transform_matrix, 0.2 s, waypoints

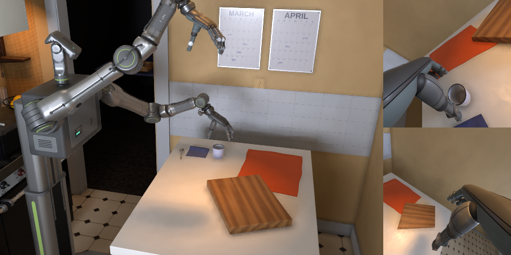R 708 56 1666, 0 0 -100, 100 0 0, 114, tips 18 -13 147, 25 124 148, 5 125 149, -15 125 145, -33 123 122. L 705 541 1043, 0 0 -100, -100 0 0, 112, tips 18 10 148, 25 -120 149, 5 -121 149, -15 -121 145, -33 -120 124. Camera 1033 -1508 1992, -22 89 -39, 97 24 1
right matrix: 0.000 1.000 -0.003 0.708 1.000 0.000 -0.002 0.056 -0.002 -0.003 -1.000 1.666; gripper: 0.114; thumb: 0.018 -0.013 0.147; index: 0.025 0.124 0.148; middle: 0.005 0.125 0.149; ring: -0.015 0.125 0.145; little: -0.033 0.123 0.122
left matrix: -0.003 -1.000 -0.001 0.705 -1.000 0.003 -0.001 0.541 0.001 0.001 -1.000 1.043; gripper: 0.112; thumb: 0.018 0.010 0.148; index: 0.025 -0.120 0.149; middle: 0.005 -0.121 0.149; ring: -0.015 -0.121 0.145; little: -0.033 -0.120 0.124

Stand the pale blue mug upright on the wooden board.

right matrix: 0.000 1.000 -0.002 0.708 1.000 0.000 -0.002 0.057 -0.002 -0.002 -1.000 1.666
left matrix: -0.003 -1.000 -0.001 0.697 -1.000 0.003 -0.001 0.535 0.001 0.001 -1.000 1.001; gripper: 0.105; thumb: 0.018 0.005 0.148; index: 0.025 -0.116 0.149; middle: 0.005 -0.116 0.149; ring: -0.015 -0.116 0.145; little: -0.033 -0.114 0.127
